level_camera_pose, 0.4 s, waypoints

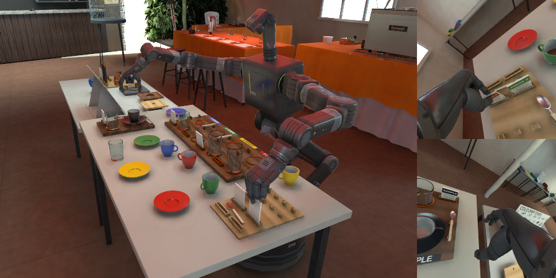R -401 468 1689, 0 100 0, -100 0 2, 72, tips 15 3 124, 24 90 125, 6 90 125, -10 40 66, -21 39 59. L 140 540 794, -3 100 -2, 86 4 51, 0, tips 15 -37 124, 17 -51 126, 7 -44 67, -10 -41 59, -21 -41 54. Base. Camera 622, 1 40 91, 100 -1 0
R400617672500600500400500502072t500500500i500500500m500500500r500500500l500500500 L535635449497600498586504551000t500500500i500500500m500500500r500500500l500500500 B500500500

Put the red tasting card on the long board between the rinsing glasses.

Rm500499500r500501500l501500500 L534617452497600498586504551000t500493498i501506498r500500499
